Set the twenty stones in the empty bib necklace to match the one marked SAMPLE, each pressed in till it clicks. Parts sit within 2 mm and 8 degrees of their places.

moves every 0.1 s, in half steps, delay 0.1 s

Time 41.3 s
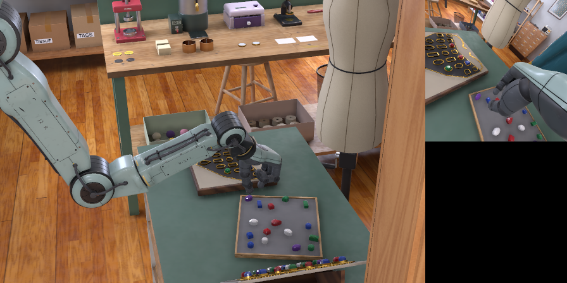C529 R524727588494600507582501557008t520537649i521575650m508553589r487548580e424691548

R520518388504510499500
R517528405504508499500
R513532432502506500500
R508526458500506500500
R502514481
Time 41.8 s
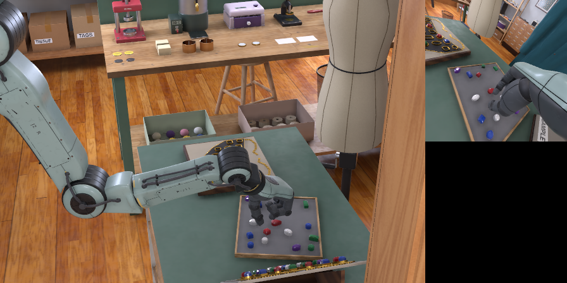C529 R529733563495599512586498551008t519537649i521575650m508553589r487548580e423691539

R499506496500500500500
R500500502
hold
hold
R500500500
R500504500500502500500
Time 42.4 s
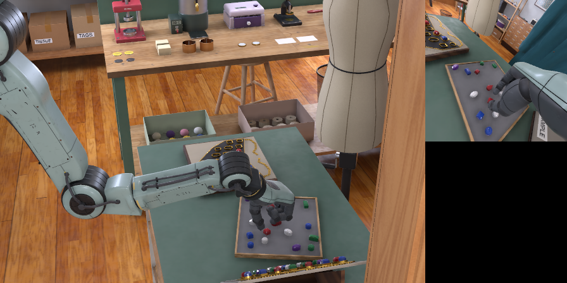C529 R529734562495599512587499550008t519537649i521575650m508553589r487548580e423691538

R500512500500506500500
R500518500500508500500
R498522500
R498520500
R500516500
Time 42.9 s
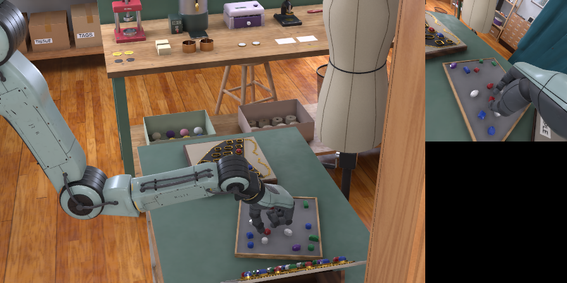C529 R529738562495599512589499546008t519537649i521575650m508553589r487548580e422692538

R502510500
R500504500
hold
hold
Rt500502500i500498500
Rt500505500i501495500
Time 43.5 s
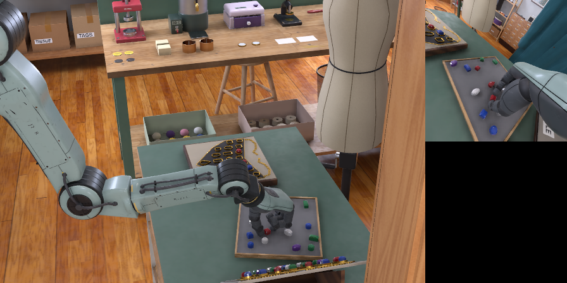C529 R529739562495599512589499546008t520537649i521575650m508553589r487548580e422692538

hold
Rt500501500i500499500
Rt500504499i500497499m500500499r500500498
Rm500500497r500500497
Rm500500496r500500497
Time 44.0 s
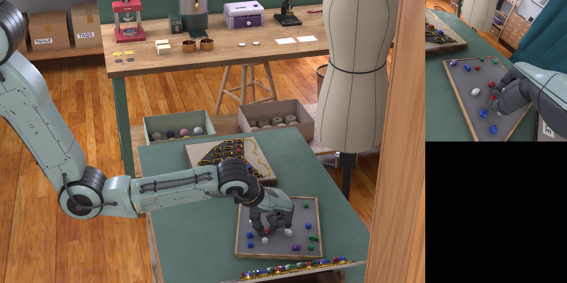C529 R529739562495599512589499546005t520538649i521572650m508553589r487548580e422692538

R500502500r500501497
R500498500m500500498
R500494502
R500490502m500500499r500500499
R500492500
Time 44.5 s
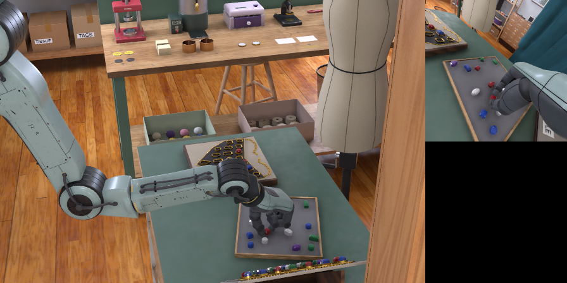C529 R529739562495599512589499546003t520540649i521570650m508553585r487549575e422692538

hold
hold
hold
R500488500
R499478504500498500500
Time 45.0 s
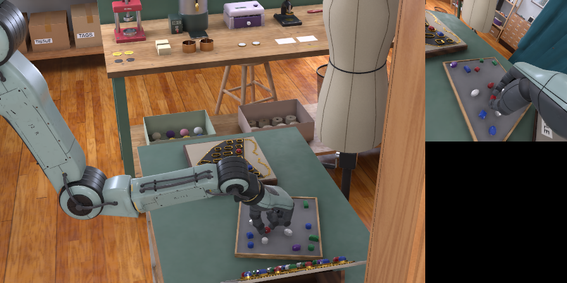C529 R529738562495599512589499546003t520540649i521570650m508553585r487549575e422692538

R495478527500484500500
R492482559500468500500
R488492590498452500500
R485498613500440500500
R482500620500434500500
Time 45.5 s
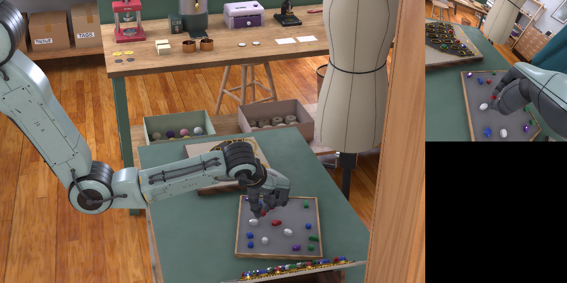C529 R526733577493599509572499570003t520540649i521570650m508553585r487549575e426690541

R482498622500432500500
R480492623502434502500
R482484620502436502500
R482480610502440502500
R483480597502446500500
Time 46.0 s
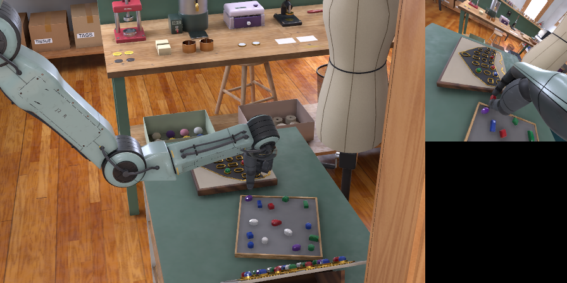C529 R521731610488599503517499598003t520540649i521570650m508553585r487549575e443680553

R488492572502460500500
R493504544500476502500
R496506519500490502500
R499502506502498500500
hold
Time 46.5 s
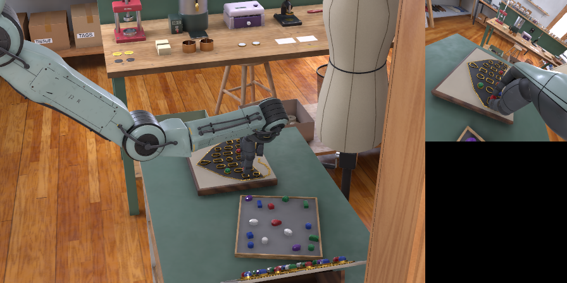C529 R519731624487599500491499600003t520540649i521571650m508553585r487549575e454670564

hold
R500508498
R502516498
R502516500500502500500
R500510500
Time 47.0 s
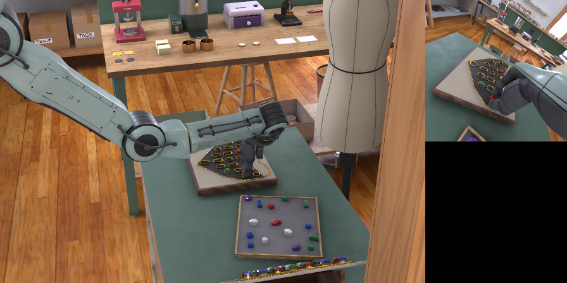C529 R519733623488599500491499600003t520540649i521571650m508553585r487549575e453670563

R498506500
R500506500
hold
hold
hold
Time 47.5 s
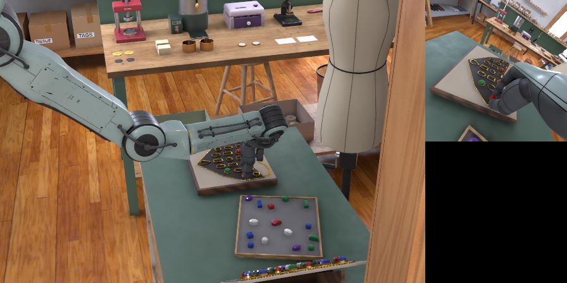C529 R519734623488599500492499600003t520540649i521571650m508553585r487549575e453670563

hold
Rt500501500i500499500
R500502500t501500500i500499500
Rt500499500i500501500
R500498500t500499500
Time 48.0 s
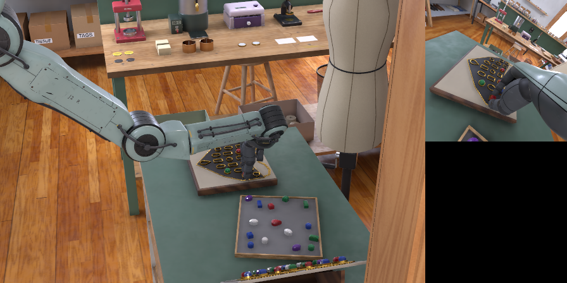C529 R519735623488599500492499600003t520539649i521571650m508553584r487549575e453670563

R500492500t500499500i500502500
R500488500t500498500
R498482500t500496500i499505500m500500502r500500501
R499478496498500498500i499505500m500500503r500499503
R501482484489498486500r500499504
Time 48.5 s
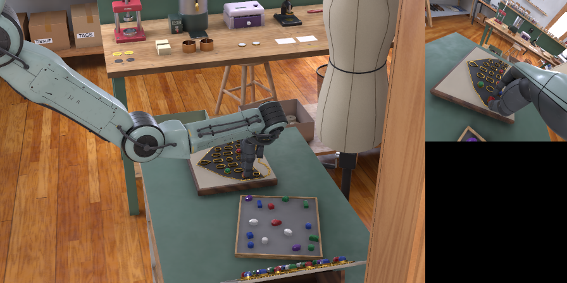C529 R519731623488599500492499600008t520536649i521574650m508553585r487549575e453670563

R500488471480496473500m500500502
R497498476485498479500i500501500m500500502r500500502
R500508490494500493500
R502516500
R502520502
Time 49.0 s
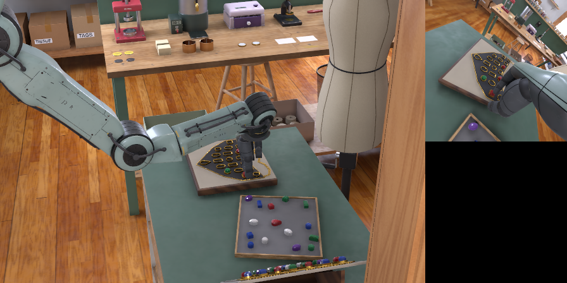C529 R519730618502600490491510599011t520535649i521577650m508553589r487548579e447676562

R500524500
R499532496i499503501
Ri499505502
R501530494
Ri499507502
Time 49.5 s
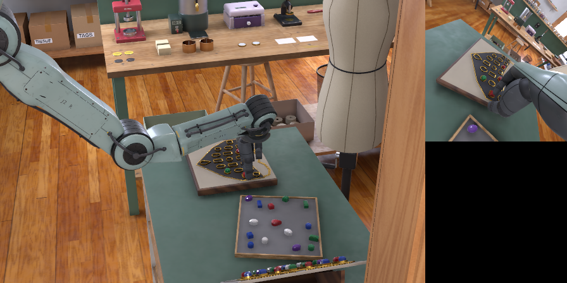C529 R519731619502600492491508599009t520535649i521573649m508553589r487548579e447675563

Ri498509503
Rt500501500i499507502
R501516494
R501500494i499508502
R501484496i499507502
R501470496i498505502
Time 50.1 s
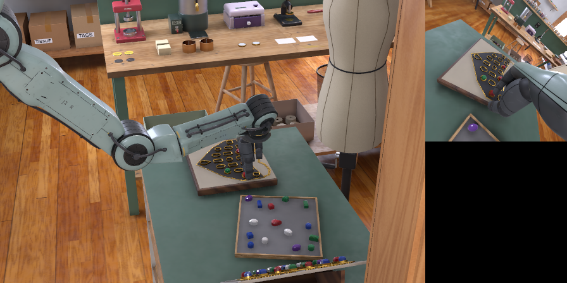C529 R519731618501600491491509599010t520535649i521577650m508553589r487548579e447676562

R507472474500502500500i500499500
R517488441503506504500i500496499
R530498410506508509500
R539502390506508511500
R541506381508510509500
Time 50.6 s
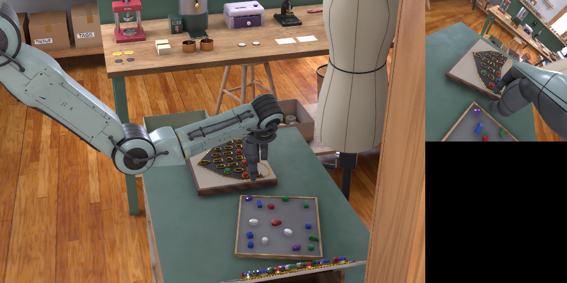C529 R523726607498600493494507600011t520535649i520578650m508553589r487548579e449675557

R539510382508510509500
R533518393506508509500
R530526408506508507500
R523530432503506505500
R515526456
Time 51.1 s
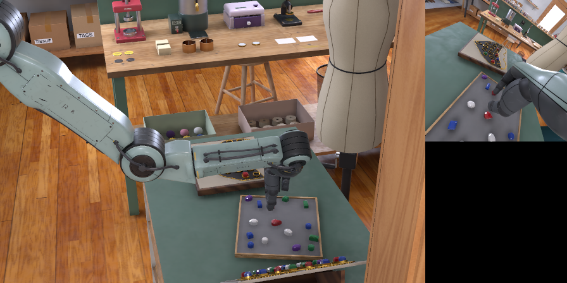C529 R533730577489599501502499600011t520535649i520578650m508553589r487548579e458670542

R506516480500500500500
hold
R500500500
R500500500
hold
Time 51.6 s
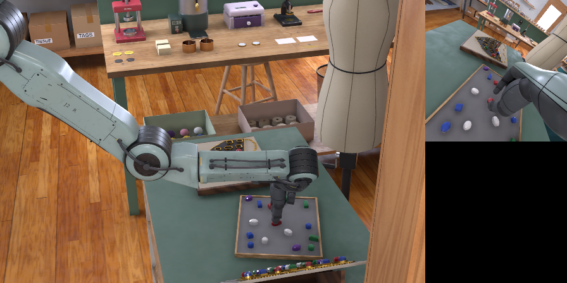C529 R535734571488599502503498600011t520535649i520578650m508553589r487548579e460667539

R500508500498504500500
R500516500498506500500
R498520500
R498520500
R500516500
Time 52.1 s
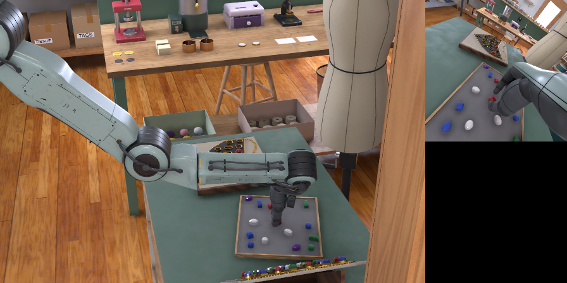C529 R535737571488599502506499600011t520535649i520578650m508553589r487548579e460668539

R500512500
R500508500
R500504500
Rt499499500
hold
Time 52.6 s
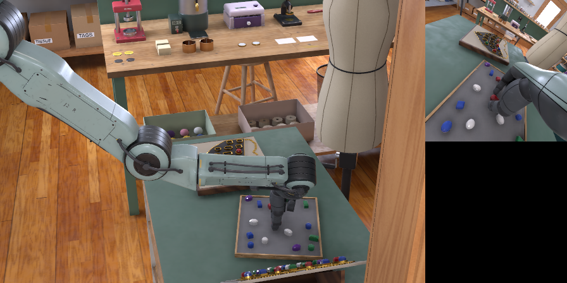C529 R535739571488599501506499600011t520536649i520578650m508553589r487548579e461667539

Rt499500500i500497500
Rt500504500i501494500
hold
Rt500505500
Rt500503499i501495499
Rm500499498r500500498
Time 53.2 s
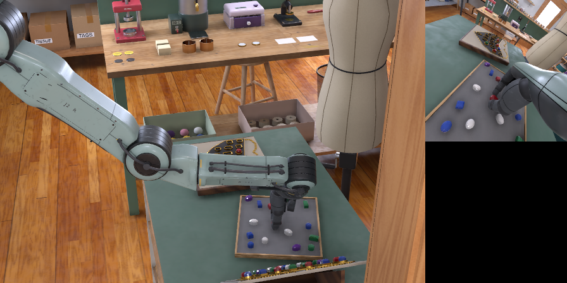C529 R535739571488599501506499600006t520538649i521573651m508553589r487548579e461667539

Rt499503499m500499496r500500497
R498500502r500500497
R498498500i500497499m500500497r500501497
R500494500t501503499
R500490500
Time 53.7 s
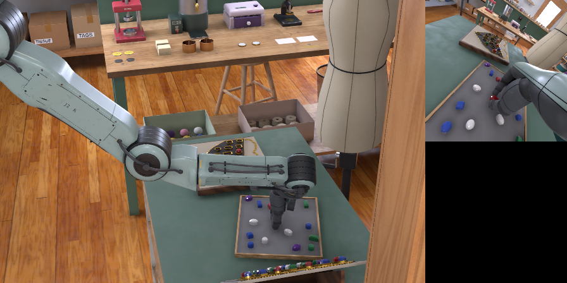C529 R535739571488599501506499600004t519538648i521571650m508552585r487549575e460668539

R500492500
hold
hold
R500488500
R497478505
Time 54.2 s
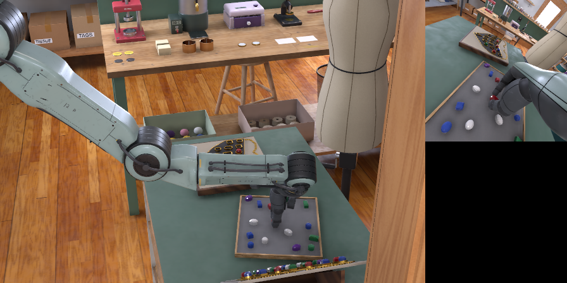C529 R535738571488599502506499600005t520538648i521571650m508552585r487549575e460668539

R484478524
R469482547
R454490573500498502500
R443498591
R439496598500496500500
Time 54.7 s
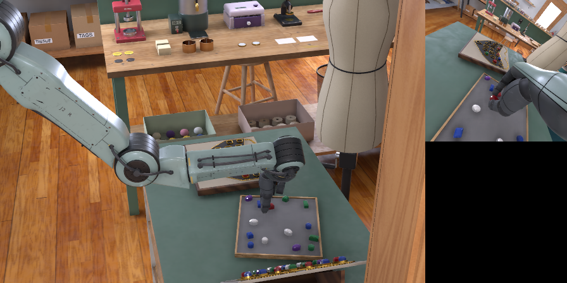C529 R527733583488599502506499600005t520538648i521571650m508552585r487549575e453674543

R437490599
R436484597502498502500
R438484596502498502500
R438488596502496502500
R437494599
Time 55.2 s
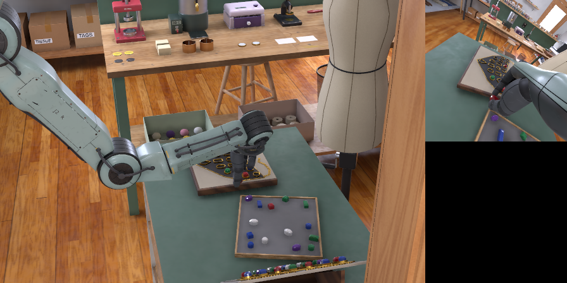C529 R509730611488599501503499600005t520538648i521571650m508552585r487549575e440682553

R439496598500498500500
R438500596500496500500
R445504589
R451508578
R463508559
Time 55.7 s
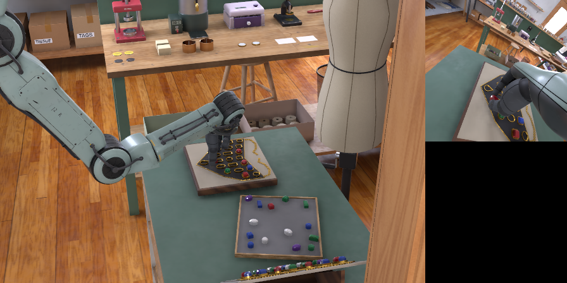C529 R493730636488599500500500600005t520538648i521571650m508552585r487549575e432685563

R475506538502498500500
R487502517
hold
hold
hold
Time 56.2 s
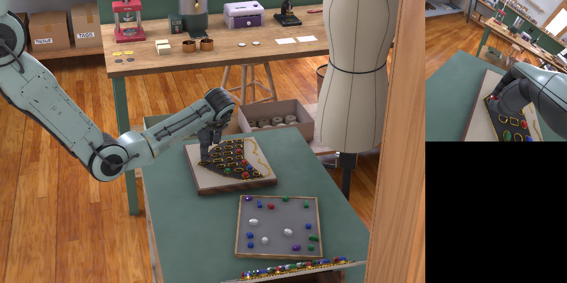C529 R488731644488599501499499600005t520538648i521571650m508552585r487549575e429685566

R500508500
R500516500
R500516498
R500510498
R500508500
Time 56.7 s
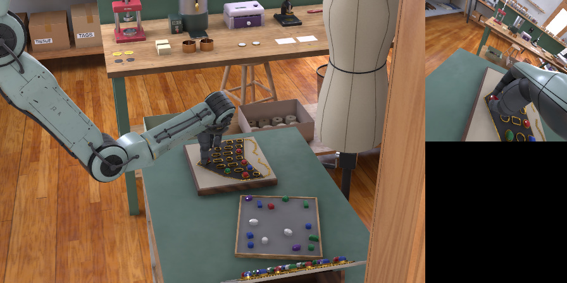C529 R488733643488599501499499600005t520538648i521571650m508552585r487549575e429685566

R500506500
hold
hold
hold
R500502500t501502500i500499500
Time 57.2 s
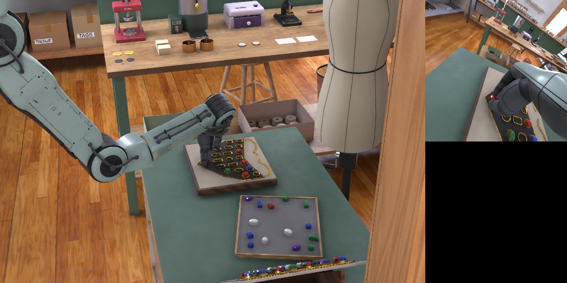C529 R488734643488599501499499600005t520538648i521571650m508552585r487549575e429685566

Rt499500500i500499500
Rt500499500i500501500
R500498500
R502494500t500499500i500501500
R502488500t500498500i500502500
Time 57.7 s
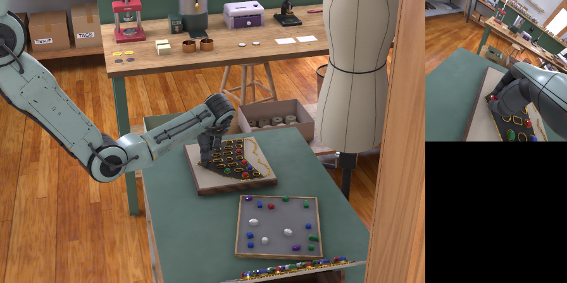C529 R488734643488599501499499600006t520537648i521572650m508552585r487549575e429685566

R500480500t500497500i499504500m500500501r500500501
R499478496498500498500t500498500i499505500m500500503r500499503
R501480484487498486500r500499504
R502488471479498476500m499500503
R501498477484498481500m499500502r500500502
